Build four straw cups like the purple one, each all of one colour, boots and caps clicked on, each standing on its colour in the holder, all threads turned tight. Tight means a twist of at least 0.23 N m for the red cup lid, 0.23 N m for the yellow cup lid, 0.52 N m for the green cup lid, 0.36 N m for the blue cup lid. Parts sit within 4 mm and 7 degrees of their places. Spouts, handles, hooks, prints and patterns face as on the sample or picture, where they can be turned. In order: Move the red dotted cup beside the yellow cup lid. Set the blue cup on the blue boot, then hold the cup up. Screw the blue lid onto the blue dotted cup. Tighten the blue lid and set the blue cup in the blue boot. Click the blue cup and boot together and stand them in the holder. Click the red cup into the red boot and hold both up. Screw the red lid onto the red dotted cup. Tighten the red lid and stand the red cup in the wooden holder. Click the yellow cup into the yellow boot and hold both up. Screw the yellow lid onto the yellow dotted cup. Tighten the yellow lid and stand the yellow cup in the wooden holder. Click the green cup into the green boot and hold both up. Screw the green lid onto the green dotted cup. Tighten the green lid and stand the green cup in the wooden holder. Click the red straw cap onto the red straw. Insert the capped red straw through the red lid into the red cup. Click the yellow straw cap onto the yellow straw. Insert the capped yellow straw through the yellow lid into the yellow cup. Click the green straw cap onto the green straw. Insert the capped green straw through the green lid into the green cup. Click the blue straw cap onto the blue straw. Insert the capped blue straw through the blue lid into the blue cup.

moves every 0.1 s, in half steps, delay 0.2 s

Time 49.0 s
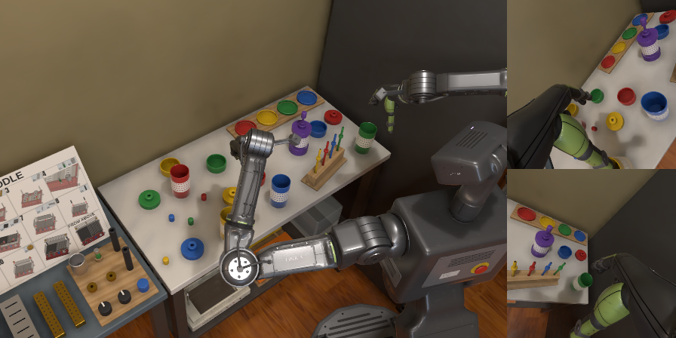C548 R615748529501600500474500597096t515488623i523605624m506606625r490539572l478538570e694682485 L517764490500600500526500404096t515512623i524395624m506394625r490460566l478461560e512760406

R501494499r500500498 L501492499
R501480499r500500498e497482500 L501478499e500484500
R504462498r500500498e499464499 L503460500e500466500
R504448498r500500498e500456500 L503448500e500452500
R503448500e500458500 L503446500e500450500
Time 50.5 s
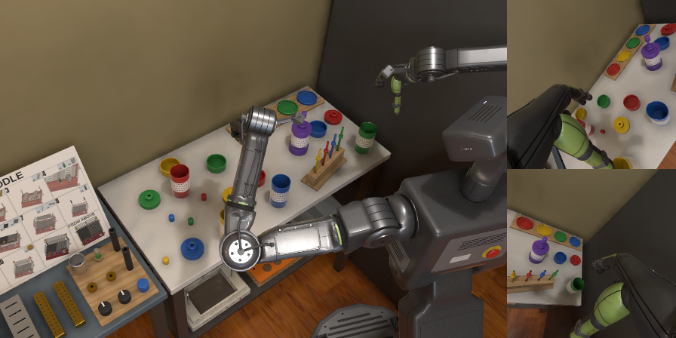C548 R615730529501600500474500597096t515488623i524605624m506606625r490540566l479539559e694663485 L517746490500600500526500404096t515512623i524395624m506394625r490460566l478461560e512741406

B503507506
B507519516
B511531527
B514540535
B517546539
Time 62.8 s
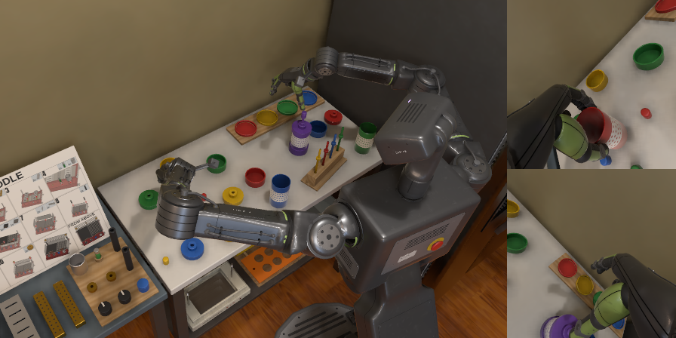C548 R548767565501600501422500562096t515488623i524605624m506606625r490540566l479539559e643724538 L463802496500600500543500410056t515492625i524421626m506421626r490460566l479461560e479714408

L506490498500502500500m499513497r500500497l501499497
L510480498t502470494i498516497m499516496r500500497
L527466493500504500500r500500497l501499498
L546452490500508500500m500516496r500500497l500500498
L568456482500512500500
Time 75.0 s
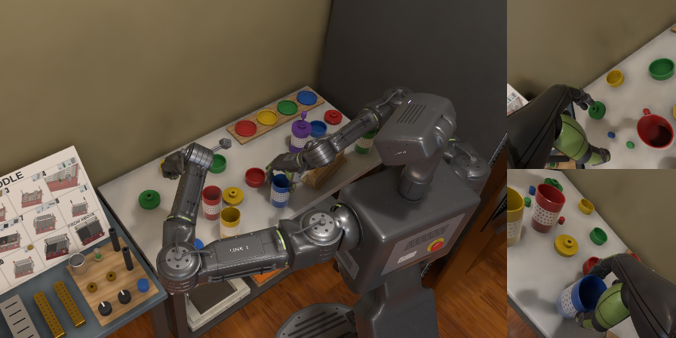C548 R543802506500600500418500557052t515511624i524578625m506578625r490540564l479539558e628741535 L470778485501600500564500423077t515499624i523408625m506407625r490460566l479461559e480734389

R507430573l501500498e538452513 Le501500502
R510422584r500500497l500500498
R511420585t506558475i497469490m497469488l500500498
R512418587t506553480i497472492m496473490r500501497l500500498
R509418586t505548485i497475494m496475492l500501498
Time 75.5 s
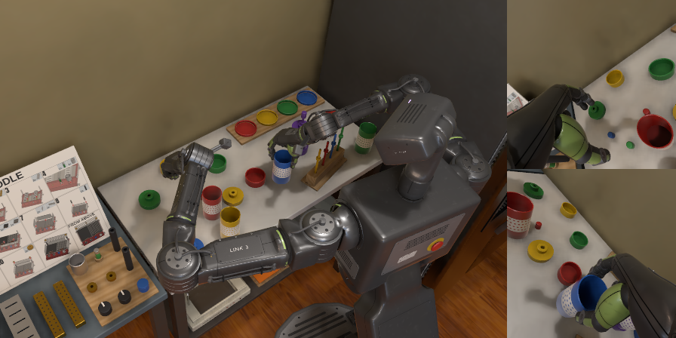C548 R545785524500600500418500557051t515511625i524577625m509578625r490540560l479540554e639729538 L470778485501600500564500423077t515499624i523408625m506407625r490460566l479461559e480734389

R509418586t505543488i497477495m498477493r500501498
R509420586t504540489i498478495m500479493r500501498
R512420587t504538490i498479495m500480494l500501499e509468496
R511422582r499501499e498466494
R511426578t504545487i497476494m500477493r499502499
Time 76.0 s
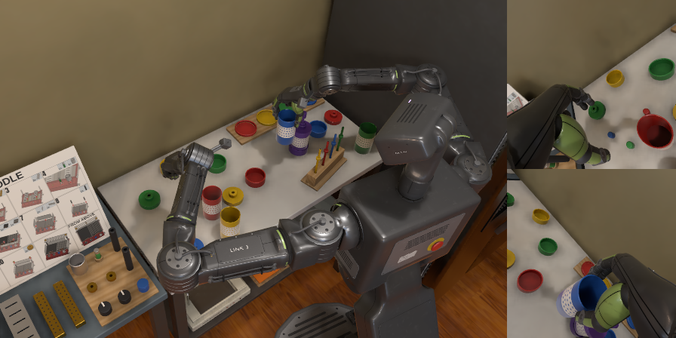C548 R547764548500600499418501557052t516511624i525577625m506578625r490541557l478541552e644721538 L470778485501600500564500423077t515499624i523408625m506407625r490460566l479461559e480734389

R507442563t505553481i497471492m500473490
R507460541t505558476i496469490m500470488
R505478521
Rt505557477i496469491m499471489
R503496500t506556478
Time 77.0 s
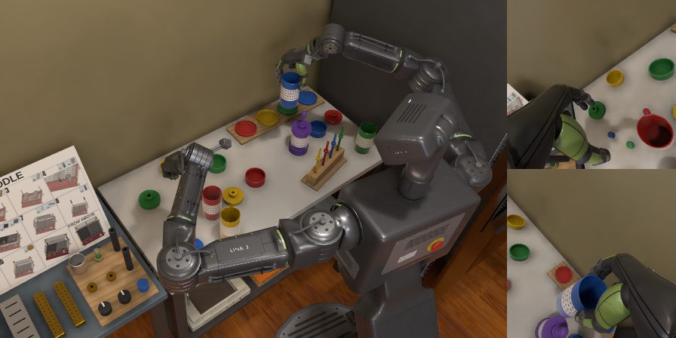C548 R547749564500600500418500557052t515511624i524577625m506577625r490543556l478542551e641716536 L470778484500600500565500424077t515499624i523408625m506407625r490460566l479461559e480734388

Rt504544488 B502514540
Ri497477495 B502519552
Rt504543488 B502523561
Rt504545487i497477494 B503525569
Rt504548485i497475493m500476492 B503526573
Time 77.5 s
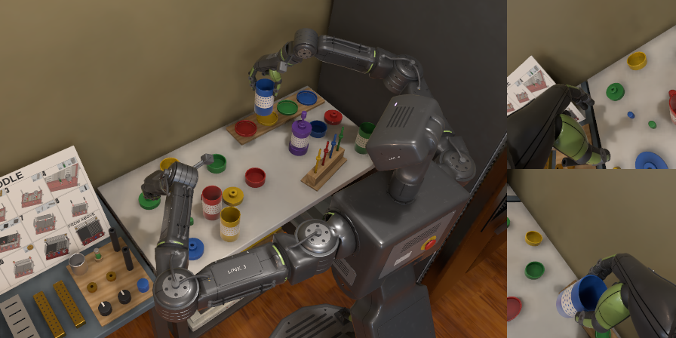C548 R519749550500600500410500543052t515510624i524577626m505577625r490543556l478542551e616716537 L455778459500600500576500435077t515499624i523408625m506407625r490460566l479461559e480734365

Rt505551482i497473492m500474491 B503528576
Rt505553481i497472492m500473490 B502528575
B502526573
B503524568
Rm500474490 B503522560
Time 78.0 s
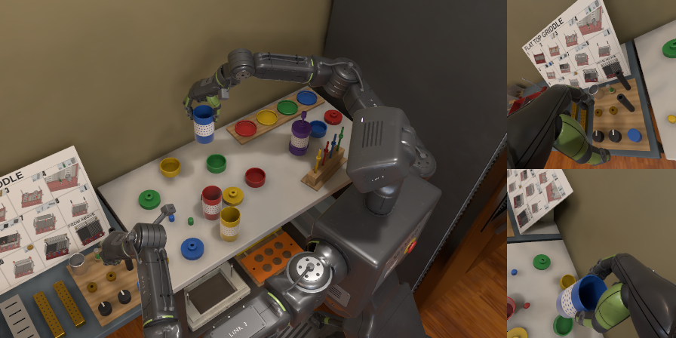C548 R475749514500600500401500517051t515511624i524577625m505577625r490543556l478542551e572716528 L438778408501600500591500458077t515499624i523408625m506407625r490460566l479461559e489734326

Rt505551482i497473492m500475491 B502518549
Rt505550483i497474493 B501514538
B501509525
Rt504549484m501476492 B501504512
hold
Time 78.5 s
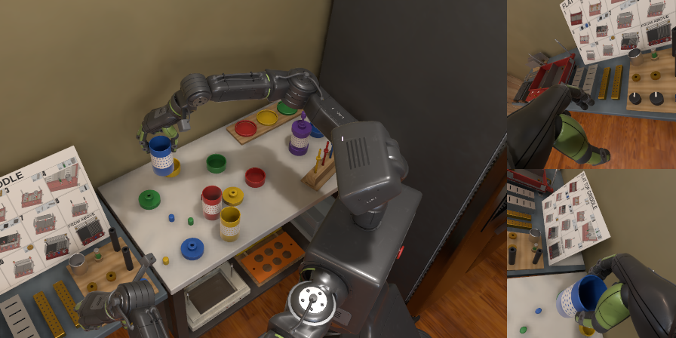C548 R454749486500600500400500500051t515510624i525577625m505577625r490543556l478542551e547716517 L436778376500600501597500474077t515499624i523408625m506407625r490460566l479461559e499734303

Rt504548485i497475493
Rm499476492
hold
Rt505547486i496476494m499477492
hold
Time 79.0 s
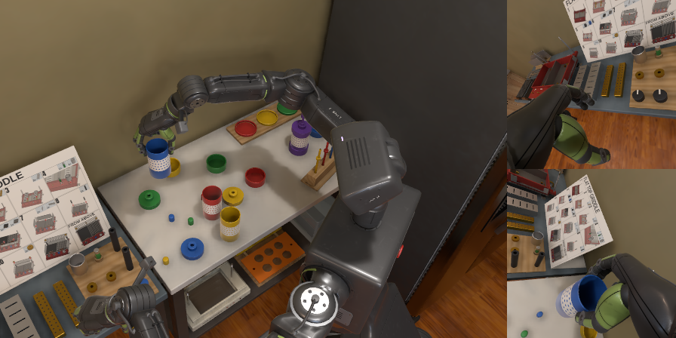C548 R453749486500600500400500500051t515510624i525577625m507577625r490543556l478542551e546716517 L436778376500600500597500474077t515499624i523408625m506407625r490460566l479461559e500734303

hold
hold
R518498512500504500500t505548485i497475493m499476492
R534498526500508500500
R560496546500512500500
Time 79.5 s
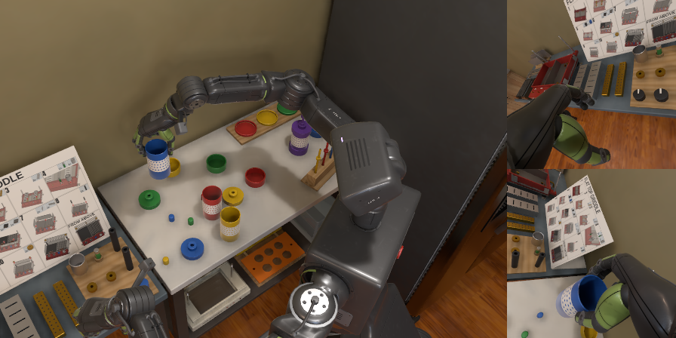C548 R454749487500600500400500501052t515510624i524577625m507577625r490543556l478542551e547716518 L436778376500600500597500474077t515499624i523408625m506407625r490460566l479461559e500734303

R581494563500518500500
R595494575500522500500e586498557 L504496500
R599496579500522500500e594500553
R601496579500522500500e596506547
R599496579500522500500e596508539
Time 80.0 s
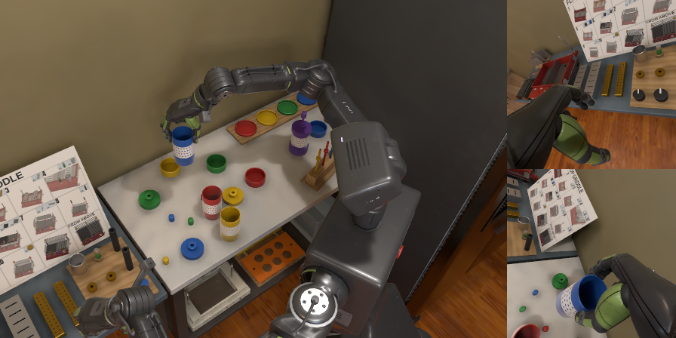C548 R475748503500600500401500517051t515510624i525577625m506577625r490543556l478542551e567717532 L436778376500600500597500474077t515499624i523408625m506407625r490460566l479461559e500734303

R599496579498522500500
R599498579498524498500
R601496581500524498500
R601496579500522498500
R601496579500522498500
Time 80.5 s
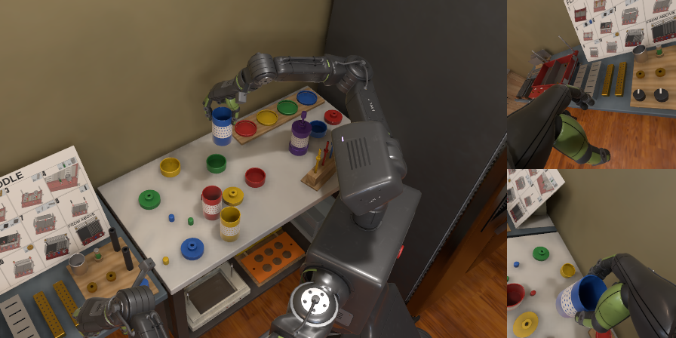C548 R501748524500600500408500538051t515510624i525577625m506577625r490543556l478542551e594721540 L436778375500600500597500474077t515499624i523408625m506407625r490460566l479461559e500734303

R599496579500522500500
R599496579500524500500
R599498579500524498500
R599496577500522498500
R599496577500522500500
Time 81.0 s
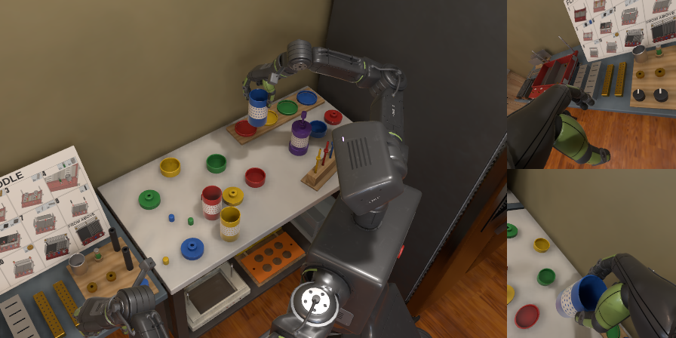C548 R528748546500600499418500557051t515510624i525577625m506577625r490543556l478542551e620727539 L436778376500600500597500474077t515499624i523408625m506407625r490460566l479461559e500734303

R599496579502524500500
R599496579502524500500
R599500577500522498500
R597504575500522498500
R587522569500522500500e542524474 Le500498500
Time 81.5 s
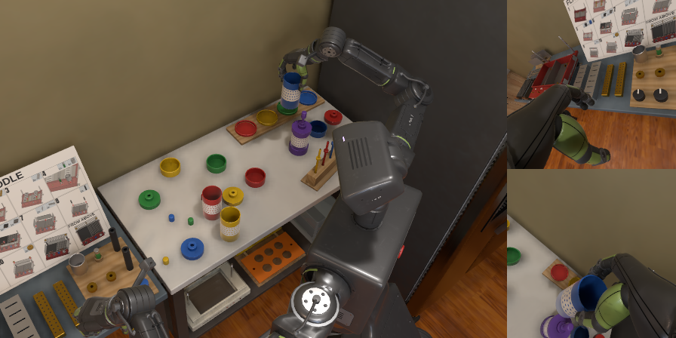C548 R555747567500600500432500573051t515510624i525577625m506577625r490543556l478542551e638733532 L436778376500600500597500474077t515499624i523408625m506407625r490460566l479461559e500734303

R578546561500518500500e542526472
R562574549500514500500e542524470
R548596536502512500500e542518468
R540610530502510500500e536518470
R536614526502508500500
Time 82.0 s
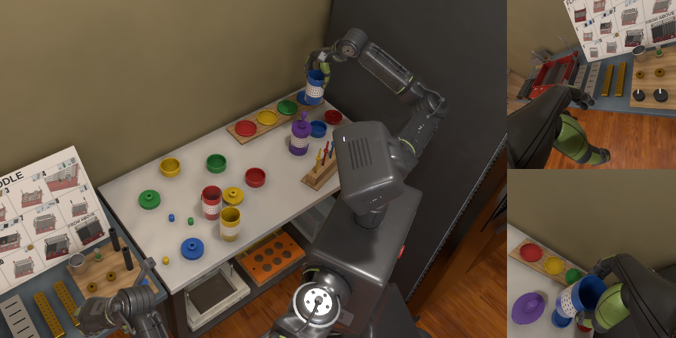C548 R574763582499600499444500583051t515510624i525577625m506577625r490543556l478542551e649739525 L436778376500600500597500474077t515499624i523408625m506407625r490460566l479461559e500733303

R532610524500508500500
R528600520500506500500
R520574514500504500500
R510548506
R502522500502502500500
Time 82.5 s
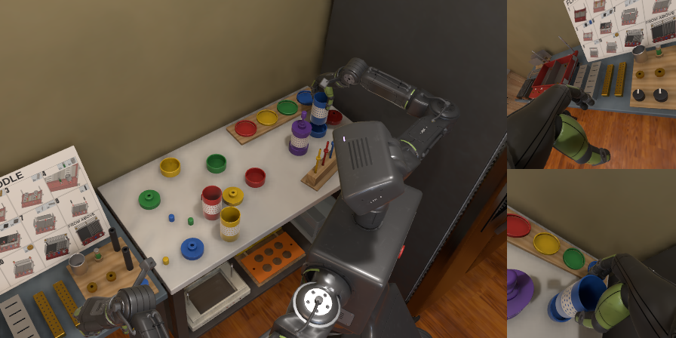C548 R582791589500600499449500586051t515510624i525577625m506577625r490543556l478542551e654740521 L436778376500600500597500474077t515499624i523408625m506407625r490460566l479461559e500733303

hold
hold
hold
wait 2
R498498498
hold
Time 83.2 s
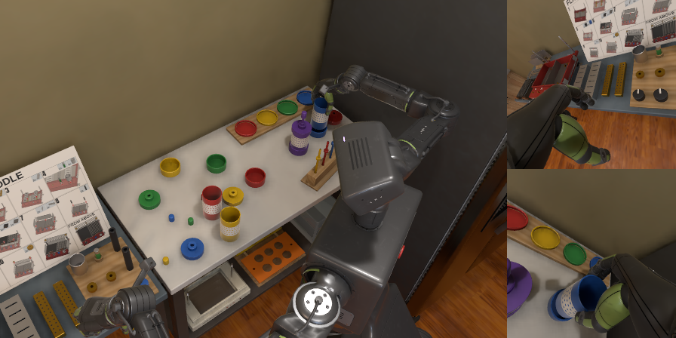C548 R582794589500600500450500586051t515510624i525577625m506577625r490543556l478542551e654740520 L436778376500600500597500474077t515499624i523408625m506407625r490460566l479461559e500733303

R498496498
hold
hold
R500502502
R502506504
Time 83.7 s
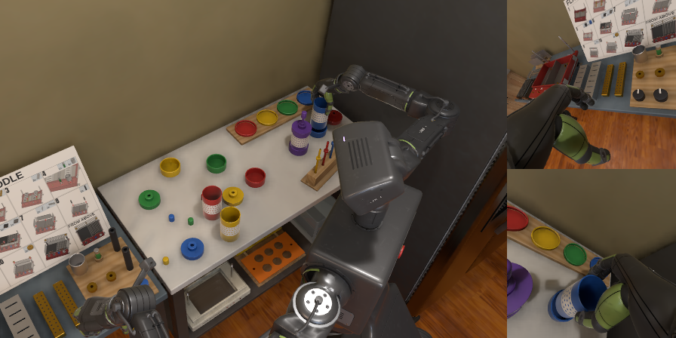C548 R582794589500600500450500586051t515510624i525577625m506577625r490543556l478542551e654740521 L436778376500600500597500474077t515499624i523408625m506407625r490460566l479461559e500733303

R502512506
R502518504e496508502
R502524502 Le498502500
R504532500
R504542500t504550485m499476492
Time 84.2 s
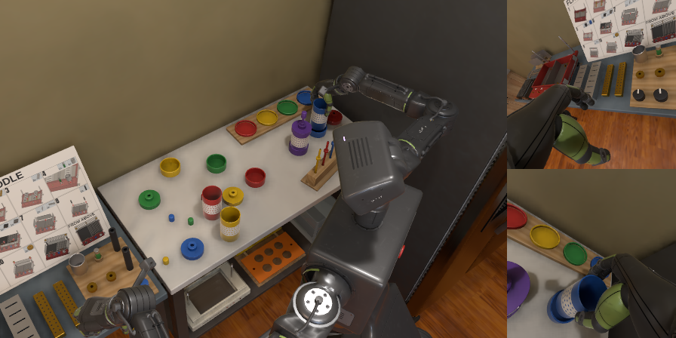C548 R581796590499600501450499586051t515510624i524576625m506576625r490543556l478542551e653741521 L436778375500600500597500474077t515499624i523408625m506407625r490460566l479461559e500733303

R504552502t505554481i497474493m499475491
R506562504t506559478i497473492m500474490
R506558504t506560477i496472492m501473490
R510558500t505560476
R510562502
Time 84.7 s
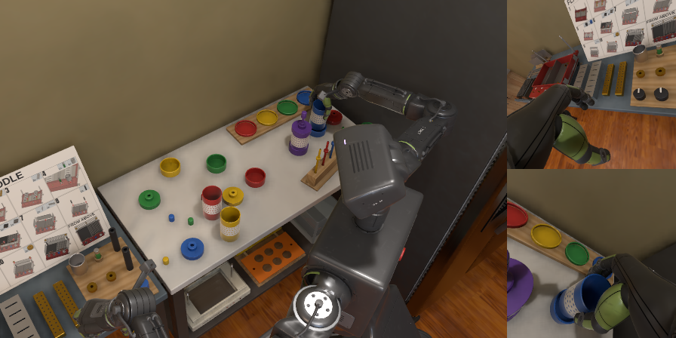C548 R581800590498600503450496586051t516508624i525574624m506574623r490543555l478542551e653741522 L437778375500600501597500474077t515499624i523408625m506407625r490460566l479461559e499734303

R498506510498500500500
R498506510498500500500
R498508508
hold
hold
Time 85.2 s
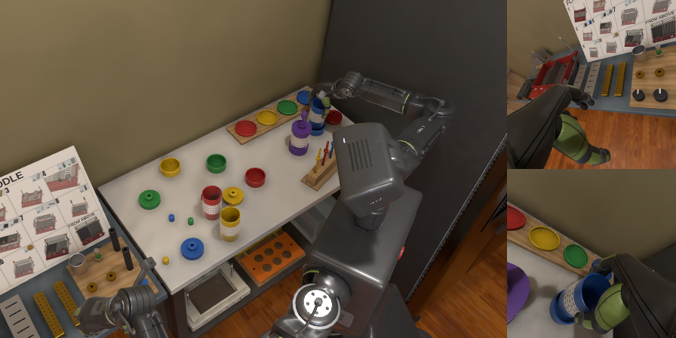C548 R580800592497600503449495586051t516509624i524575625m507576625r490543555l478542551e653741522 L436778376500600500597500474077t515499624i523408625m506407625r490460566l479461559e499734303

R504508498
R502506500
R502504500
R504502500
R506502498498500498500t504555481i497473492m498474491
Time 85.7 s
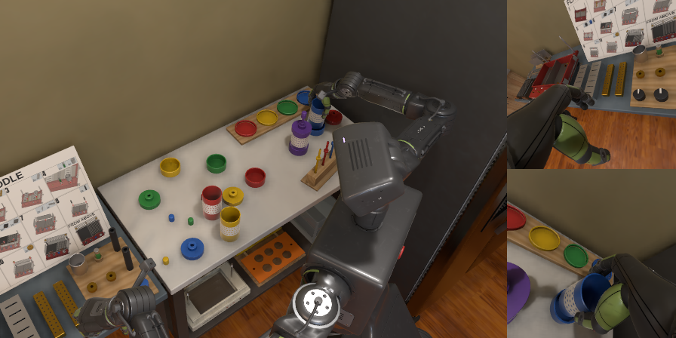C548 R580800591497600504450495586051t516509624i524575625m507576625r490543556l478542551e653741522 L436778375500600500597500474077t515499624i523408625m506407625r490460566l479461559e500734303

R512500494494500494500t504552483i497475493m499476491
R516498490492502492500t503549485i497476493m499477492
R512498494494502496500t503547487i496477494m500478493
Rt503546487i496478494m500479493
hold
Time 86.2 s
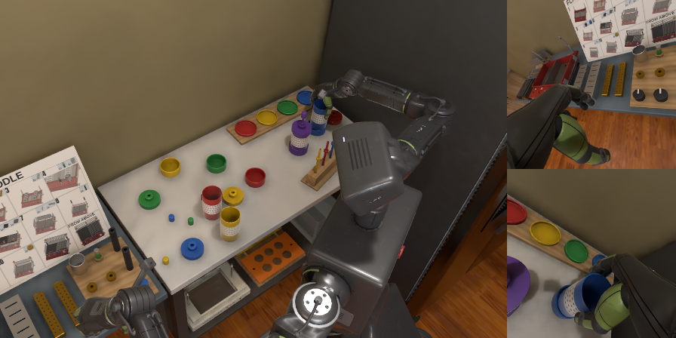C548 R583800590500600499450501587051t516509624i525575625m505576625r490543556l478542551e653740521 L436778376500600500597500474077t515499624i523408625m506407625r490460566l479461559e500734303

Rt503547487i497477494m500478493
R498492498t504552483i497474493m500475491 L502498504t500505500i500494500m500495500
R496478494t504553482 L504496518502502496500
R492456490498502498500 L508494540504506488500
R484424484496506498500t504552483 L515488570508510480500
R476400478496508498500t504551484i496475493m499476491 L519486594512514476500m500499500
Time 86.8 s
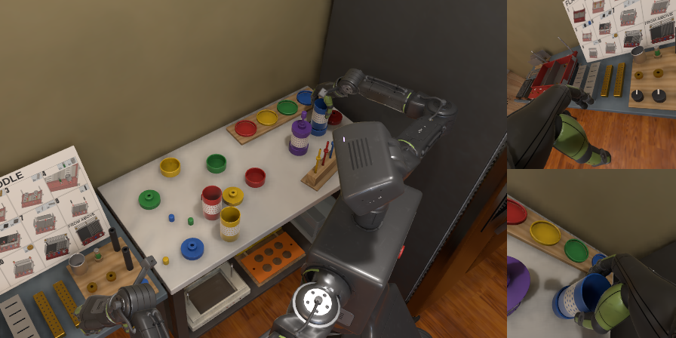C548 R582795589501600499451501587051t516509624i525575625m507576625r490543556l478542551e653740521 L437777380504600502596496473087t515504624i524402625m506403625r490460566l479461559e497733305

R474388474496510498500e484500514 L521484608512514472500
R474382472494510498500t504550485i496476493m499476492e472494524 L525484616512516470500
R472380472494510498500e462488530 L525482618514516470500
R468384466494510496500 L525480618514516470500
R458400456492514496500 L525482614514516472500e455494588
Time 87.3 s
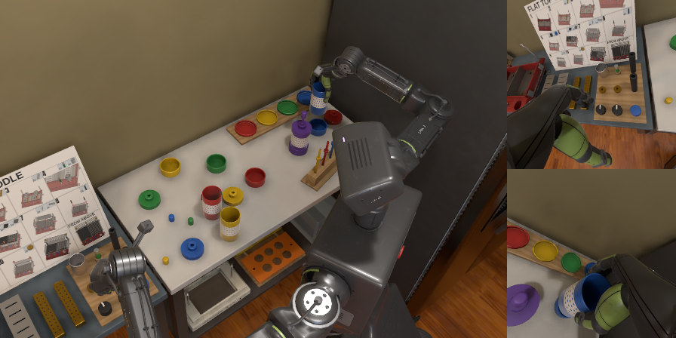C548 R576769583502600495458505590051t516509624i525575625m506576625r490543556l478542551e648738526 L444774406528596509589478460087t515504624i524402625m506402625r490460566l479461559e481731324

R446422444488520494500 L527484614514516472500e461496592
R433450429486524492500 L527484616514514470500e465504600
R421476419484528492500 L527484614514514470500e471506606
R415496413484530492500 L525484614514516470500
R415508411484532492500 L525484612514516472500
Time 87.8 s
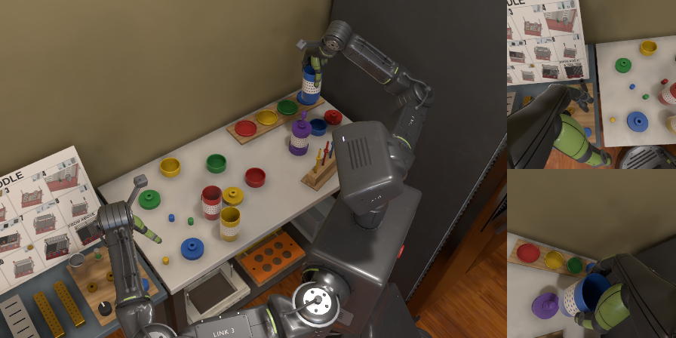C548 R562749569505599485475516595051t516510624i525576625m506576625r490543556l478542551e630730536 L452769439555582514573461445087t515504624i524402625m506402625r490460566l479461559e471731350

R415512411482532492500 L525482610514514472500
R417518411482532492500t505549485e402466513 L523486596512512476500
R415520409482532492500e402462505 L517490570510508482500
R417518409484532492500e400460497 L512494538506504490500
R417518409484532492500e402456489 L506496514504502496500
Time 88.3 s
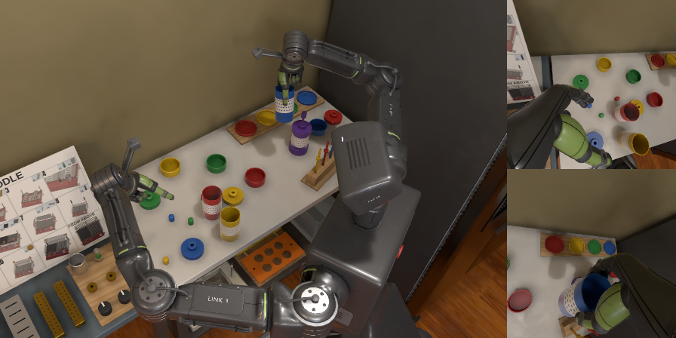C548 R539753545506595468505531595051t516510624i525576625m506576625r490543556l478542551e605722540 L458765468575565514554452431087t515504624i524402625m506402625r490460566l479461559e470734378

R417518409484532494500e406448479
R417520411484532494500e406438467
R417520413484532494500e404444459
R417518413482532494500e402468457
R419520413482532494500
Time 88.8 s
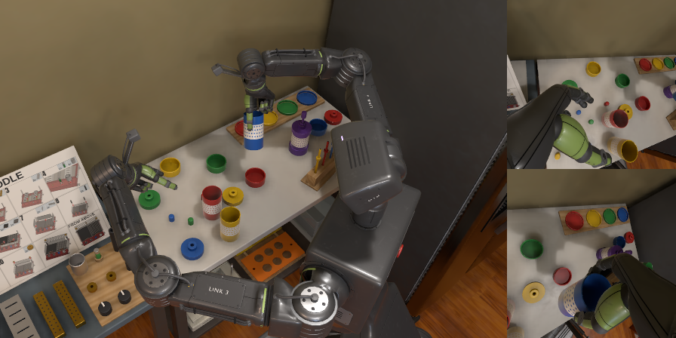C548 R513759519501588452537544582051t517509624i525576625m506576625r490543556l478542551e579707533 L459764472577562514551452429087t515504624i524402625m506402625r490460566l479461559e470735380

R419522413484532492500
R419520411484532492500
R421520411482530494500
R421520411482530494500e416524441
R425520417484530494500
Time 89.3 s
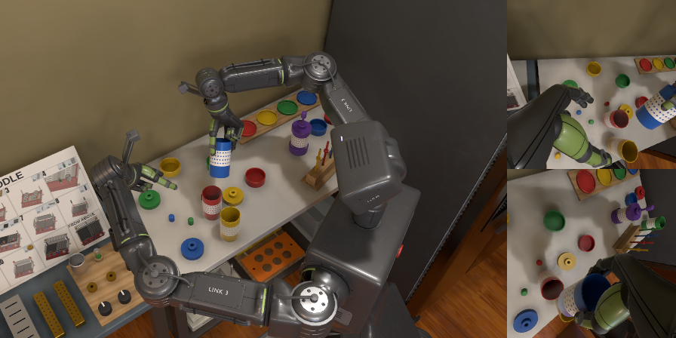C548 R490765495491580440562551559051t517509624i525576625m506576625r490543556l478542551e554710521 L459765472577562514552452429087t515504624i524402625m506402625r490460566l479461559e470735380

R435518425488526494500
R454512446490518496500
R474506468494512498500
R490500488496506500500
hold
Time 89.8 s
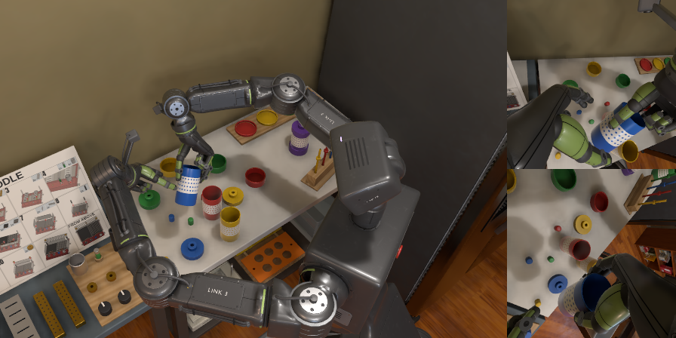C548 R474769479483574435575553540051t517509624i525576625m506576625r490543556l478542551e539716508 L459765472577562514552452429087t515504624i524402625m506402625r490460566l479461559e470735380

hold
hold
R504498500
Lt500498500i500502500m500502500
L508502500498498500500t500496501
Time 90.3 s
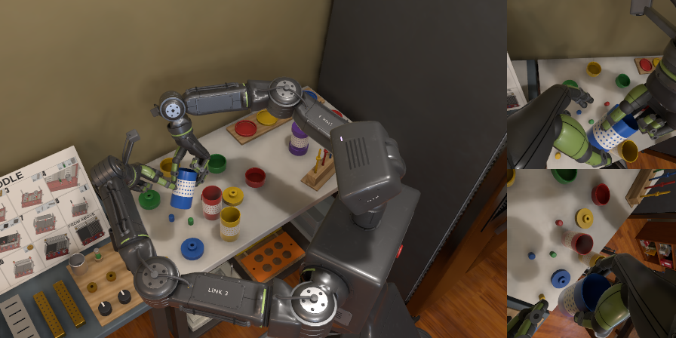C548 R474769478482573435576553539051t517509624i525576625m506576625r490543556l478542551e539716508 L459765472577562514552452429087t515504624i524402625m506402625r490460566l479461559e470735380

L514506500496498500500t500499500i500501500m500501500
Rt503549485i496475493m499476491 L522514502496500502500t500494501i500503501m500503500
L532522504496502502500t500502499i500501500m500501500
L540528504t500495501i500504501m500504500
Rt503550484 L542530504t500502500i500499500m500501500
L534526504t500494501i500502500m500504500
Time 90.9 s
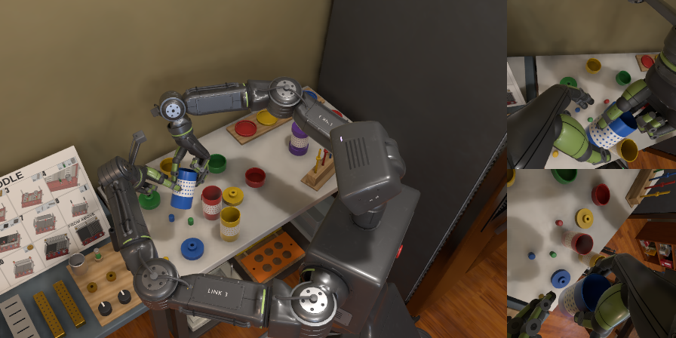C548 R474769478482573435575553539051t517509624i524576625m505576625r490543556l478542551e539716508 L465770473577563512552450430080t515501625i523406626m506405625r490460566l479461559e470737379

Rt503551483i497474492m501475490 L526518502t501484500i500507500m500508499r500500497l500500498
L516510500t501472499i499513501m500513499
L508502500t500506498i500497499m500496500r500500501l500500501
Lt500515498r500500502
Rt503551484i496474493m498476491 Lt500518498m500490500
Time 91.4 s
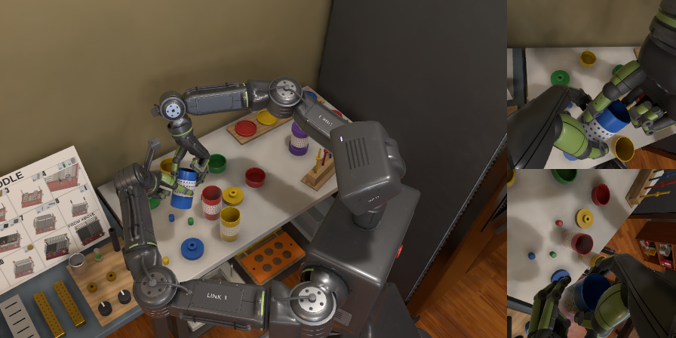C548 R474769478482574435576553539051t516509624i525576625m507576625r490543556l478542551e539717508 L471774473577563512552450430056t515486626i523415627m506415625r490460563l479461558e470740377

Lt500508499m500497500r500500501
Lt500494500i500506500m500505500
Rt504549485i496475493 Lt500493500m500505500
L502498498500498502500t500493500i500506500m500505500
Lt500494500i500506500m500505500
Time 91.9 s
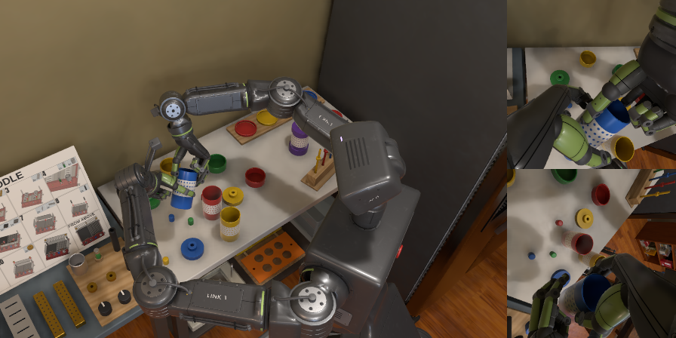C548 R474769478482573435575553539051t515510624i524576625m506576625r490543556l478542551e539716508 L471774473577563512552450430075t515499624i523409625m506408625r490460566l479461560e470740377

Rt504550485 L502498500500502500500t500494500i500506500m500505500
Rt504551484i497474493m500475491 Lt500494500i500506500m500505500
Lt500494500i500505500m500505500
Lt500500501i500505500m500505500
Li500505500m500505500
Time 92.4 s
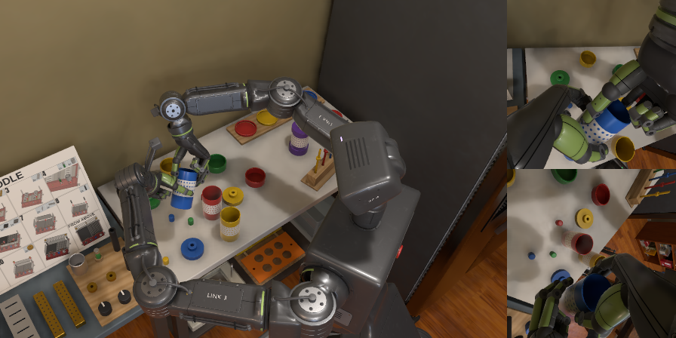C548 R474769478482574435576553539051t516510624i524576625m505576625r490543556l478542551e539716508 L471774474577563512552450430059t515491624i523418625m506415625r490460566l479461560e470740377

Rt502540491i498480495m500481494 Li500499500m500505500
Rt500514499i499493499m500493498 Lt500501500i500499500m500501500
R502498500500498500500t500499500i500501500m500501500 Lt501477497i499511499m500509498r500500498l500500498
Rt500497500i500503500m500503500 Lt504453487i498523495m500520493r500500497
R504496500500502500500t500496499i500505500m500505500 Lt506440475i498532491m499530488l501500497
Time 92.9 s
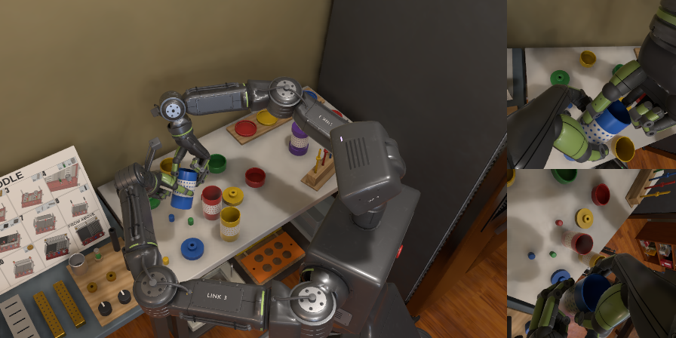C548 R474769478482573435575553539054t516508624i524576626m505577625r490543556l478542551e538717508 L471774474577563512552450430055t515491625i523421625m506420625r490460566l479461560e470740377

R508486510t500489499i499517500m501517500r500498504l501498502 Lt506442476r500500497l501499497
R510472522t500491500i500515500m501514500l501497503 Lt507441473i497534489m499533487r500500497
R514456538t499496501i500509500r500498507l501498505 Lr500500497l501500498
R516446546t499502501r500500504 Lr500500497l500500498
R514450540r500500502l500500503
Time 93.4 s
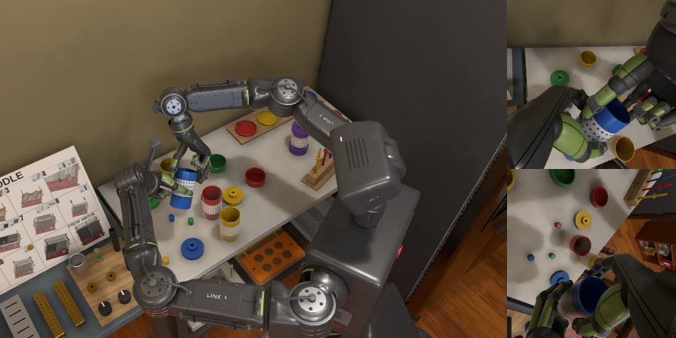C548 R474765481482573435576553538080t516497624i524592626m506592625r490541559l478539553e540714510 L471774473577563512552450430051t515488625i524422625m507421625r490460561l479460556e470740377

R512464528t500503500r500500502 Lt507440473i497533490m498532488r500499497l500500498
R508480514r500500502l500500502
Lr500499498l500499498
Rr500500502l501500502
hold
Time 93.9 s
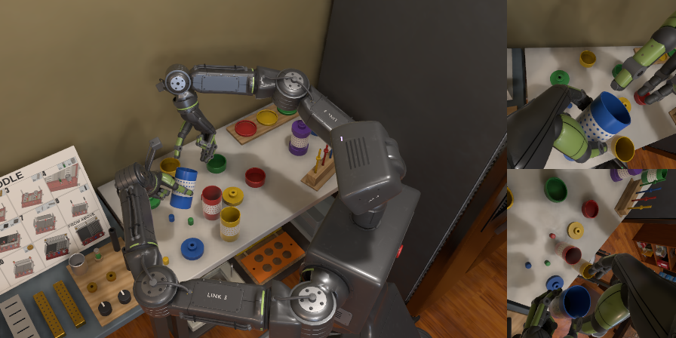C548 R477756490482573435576553538076t515501624i524592626m506593625r490541564l478539558e542712511 L471774474577563512552450430051t514488625i525423625m508421625r490459558l479460553e470740377

Lt508440473r499499499l500499499
Rr500499501
R504500498
R506500498 Lr500498499
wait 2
R504498500500498502500t500496500i500504499m500503500 L490490492500496500500
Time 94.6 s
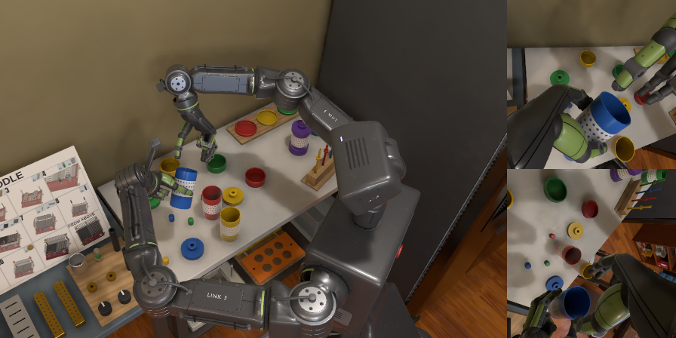C548 R477757489482573435576553538076t515501624i524592626m506593625r490540566l479539559e543712511 L471774474577563512552450430051t514488625i525423625m508421625r490457556l478458551e470740377

Rt500490500i500510500m500509500 L476482486500490500500t509440472
Rm500509500e496494494 L454470478500480500500e496478480
L436458469500474500500
L420450461500468500500
L416448459500466500500
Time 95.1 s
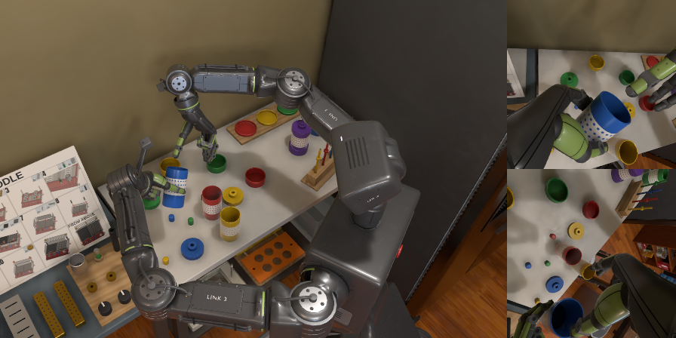C548 R477757490482573434575554539095t515491624i524601626m506602625r490540566l479539559e543710511 L459767469574563524562450439051t517488625i525423625m508422625r490457556l478458551e469736373

L420450461500468500500
L428454467500470500500
R504504496502494502500 L448466476500478502500
R504510492504486506500 L470478486500486502500
R502520486506472510500 L488488494
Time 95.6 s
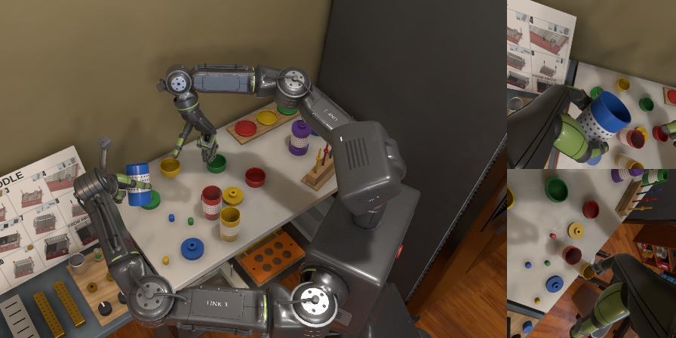C548 R477757489482574435574554540095t515491624i524601626m506602625r490540566l479539559e543710511 L440757461566563541575450456051t517488625i525423625m508422625r490457556l478458551e469730367

R500530480508460514500 L498494498500498500500
R500536476510452516500
R502538474512448518500
R502538474512448520500
R500538472512448520500
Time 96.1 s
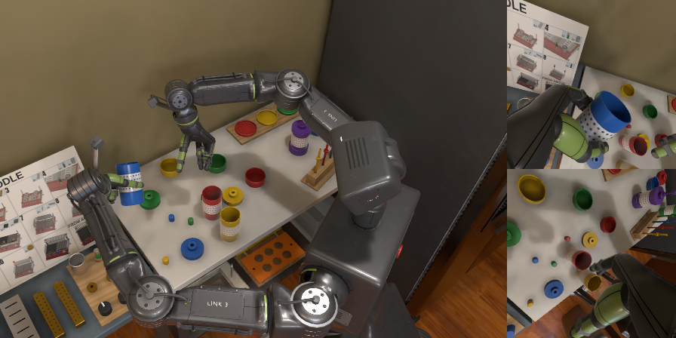C548 R477766484497577437546557568095t515491624i524601626m506602625r490540566l479539559e543712511 L438756461564563543576450459051t517488625i525423625m508422625r490457556l478458551e469729367

R500538474512448518500e496502496
R500538474512448518500
R502538472510448520500
R502540472510448520500
R502538474512448518500
